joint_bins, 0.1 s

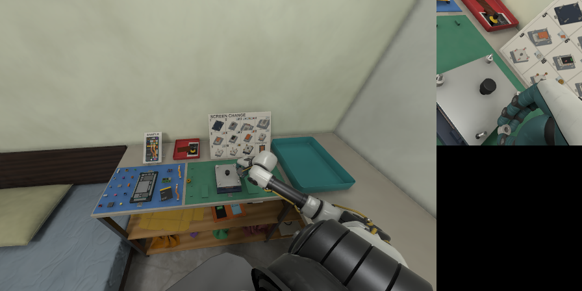R joints -13 50 117 30 -60 30, 411 -406 84, 1 0 -100, 100 -9 1, 6, tips 14 35 125, 24 55 125, 6 57 125, -10 43 56, -22 42 51. Torso joints 388. Base. Head -32 40. Camera 70 -50 696, 64 -40 -65, -52 -85 1

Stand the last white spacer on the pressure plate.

128 124 133 123 121 133 0 128 128 128 128 128 128 128 128 128 128 128 128 128 128 128 128 128 128 128 128 128
